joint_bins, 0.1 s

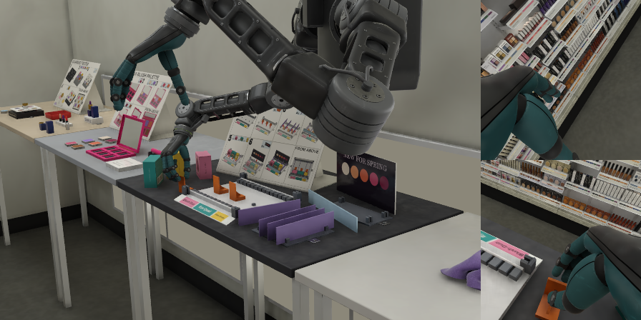R joints 9 43 8 56 83 -80 -66, 430 -528 54, -20 27 -94, 81 58 0, 21, tips 15 29 124, 24 65 126, 6 65 125, -10 40 66. L joints 32 61 -11 132 58 -98 42, 460 301 433, 0 0 -100, -100 0 0, 96, tips 15 12 123, 21 -106 124, 4 -106 125, -12 -107 122. Torso joints 531. Base. Camera 398 1477 617, -8 -97 -25, -100 9 -4

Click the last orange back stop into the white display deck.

128 128 128 128 128 128 128 37 128 132 128 128 123 128 128 124 128 128 128 128 128 128 128 128 128 128 128 255 128 128 128 128 128 128 128 128 128 128 128 128 128 128 128 128
